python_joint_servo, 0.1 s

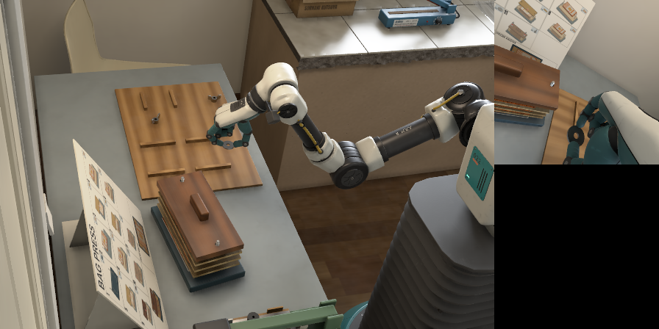R joints 62 3 90 -7 -108 9, 630 -277 175, 0 0 -100, 96 -27 0, 13, tips 18 27 107, 18 65 109, 6 45 65, -10 42 57, -22 41 52. Torso joints 242. Base. Camera 1068 904 1251, -29 -69 -67, -95 29 12
arm.servo_j([1.077, 0.049, 1.565, -0.127, -1.882, 0.162])
arm.gripper.move(0.013)
arm.move_thumb(0.018, 0.027, 0.107)
arm.move_index(0.018, 0.065, 0.109)
arm.move_middle(0.006, 0.045, 0.065)
arm.move_ring(-0.010, 0.042, 0.057)
arm.move_little(-0.022, 0.041, 0.052)
torso.move(0.242)
base.move(0.000, 0.000, 0.000)

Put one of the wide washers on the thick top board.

arm.servo_j([1.104, -0.020, 1.523, -0.080, -1.850, 0.063])
arm.gripper.move(0.000)
arm.move_thumb(0.017, 0.030, 0.105)
arm.move_index(0.019, 0.058, 0.106)
arm.move_ring(-0.011, 0.042, 0.057)
arm.move_little(-0.021, 0.040, 0.053)
